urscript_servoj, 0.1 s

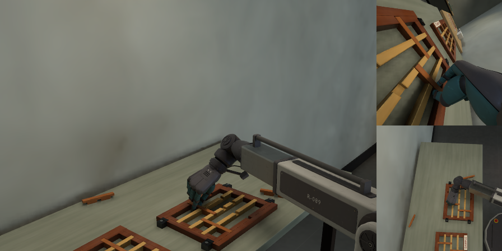R joints 20 88 153 45 -87 -118, 695 -89 21, 33 7 -94, 0 100 7, 0, tips 15 37 122, 16 60 122, 7 33 70, -8 29 64, -17 31 57. Torso joints 554. Base. Camera -146 821 687, 66 -69 -30, -72 -69 0
servoj([0.3446, 1.5283, 0.153, 0.7780, -1.5194, -2.0597])
rq_move(255)
set_thumb([0.015, 0.037, 0.122])
set_index([0.016, 0.060, 0.122])
set_middle([0.007, 0.033, 0.070])
set_ring([-0.008, 0.029, 0.064])
set_little([-0.017, 0.031, 0.057])
set_torso([0.554])
set_base([0.000, 0.000, 0.0000])

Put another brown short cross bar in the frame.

servoj([0.3460, 1.5264, 0.156, 0.7794, -1.5316, -2.0680])
rq_move(254)
set_thumb([0.018, 0.051, 0.117])
set_index([0.018, 0.049, 0.118])
set_middle([0.007, 0.032, 0.070])
set_ring([-0.008, 0.029, 0.063])
set_little([-0.016, 0.031, 0.058])
